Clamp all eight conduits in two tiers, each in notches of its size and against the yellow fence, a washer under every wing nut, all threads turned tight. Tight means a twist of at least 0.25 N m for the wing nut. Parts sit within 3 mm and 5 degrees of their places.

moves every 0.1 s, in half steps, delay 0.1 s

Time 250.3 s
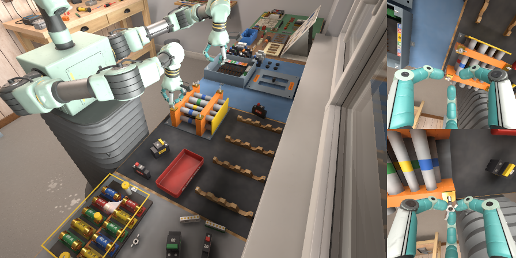C544 R471649445491599496411490455013t500483632i512506632m489506632e446580384 L526619486500600500536500407033t500524633i521488633m479488633e484585538

hold
hold
Rm505495496
R497502500501500499500t500504498i495497497m505496497
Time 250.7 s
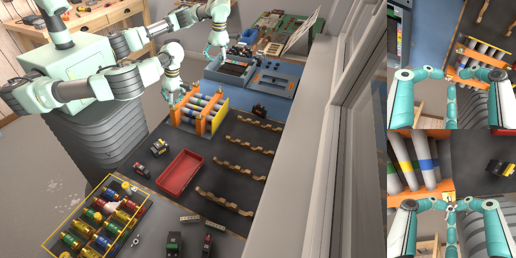C544 R471649445491600496411490455013t500483632i512506632m489506632e446580384 L526620487500600500536500407033t500524633i521488633m479488633e484585538

R499506499503500497500m504496497
R499510499504500496500t500503498i496498497m504497497
R497510497504500496500i496498498
R497512497i497498498m504498498
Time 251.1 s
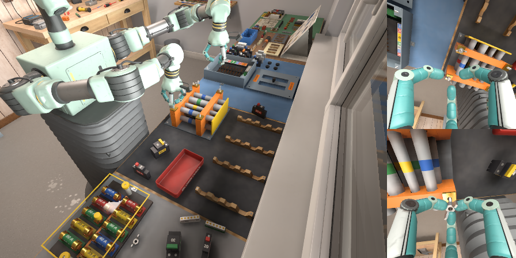C544 R471650445493600498411492455013t500483632i512507632m489506632e447581382 L526620487500600500536500407033t500524633i521488633m479488633e484585538

R496512499
R497512500501500499500m503498498
R497512500
R497512500
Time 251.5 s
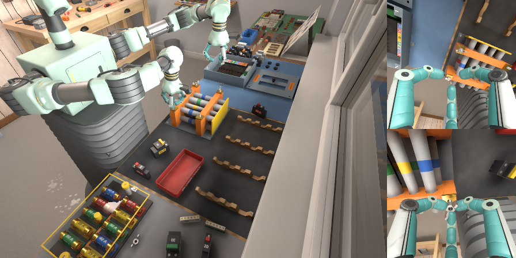C544 R471652445493600499411493455014t500483632i512507632m489506633e447583382 L526620487500600500536500407033t500524633i521488633m479488633e484585538

R497510497
R497508497
hold
R497500500
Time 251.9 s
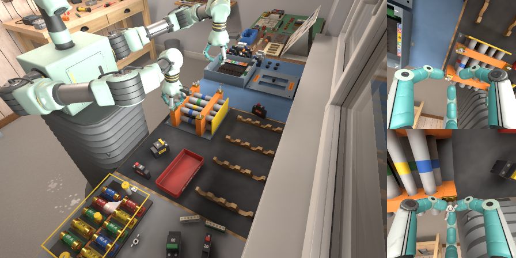C544 R471654444493600499411494455014t500483632i512507632m488507633e447584381 L526620487500600500536500407033t500524633i521488633m479488633e484585538

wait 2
R494496497501500493500t500501499i499499499m502499499
R490494496501500487500t500499500i499500500m500499500
R484494493503500486500t500498500i501501500m499501500
R477492489t500500499m499501500
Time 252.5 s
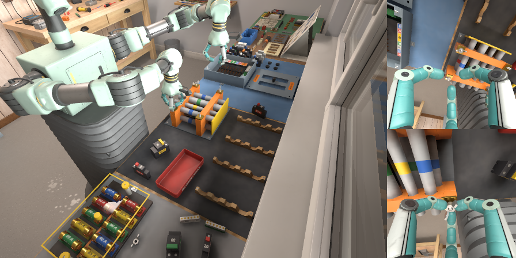C544 R471654444497600499411497455015t500481632i513507632m488506633e447584380 L526620487500600500536500407033t500524633i521488633m479488633e484585538

R474486486t500500499i502501500m498502500
R474480483t500503499i501500500m499500500
R473478482t500497498i509505500m490506500
R474478478t500491500i516509503m484510503
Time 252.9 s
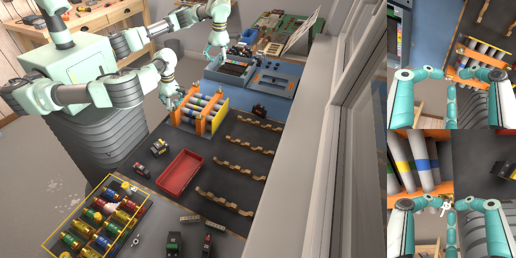C544 R469652443501600500411500455023t500474635i514508632m486508633e446582376 L526620487500600500536500407033t500524633i521488633m479488633e484585538

R478486474t500485507i522513513m478513513
R487490468t500478510i516510512m484509511
R485494463i513508510m487507509
R475498462500498500500t500495505
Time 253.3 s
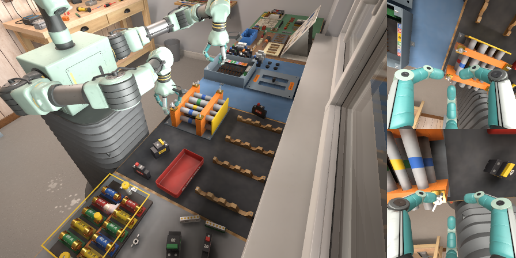C544 R466650439500600500411500455070t500452644i535520644m465520644e445581372 L526619486500600500536500407033t500524633i521488633m479488633e484585538

R456498471500494500500t500504502
R442498486500486500500t500507500
R444498515499482501500t500506499
R460498542499478501500t500507499 L496496499
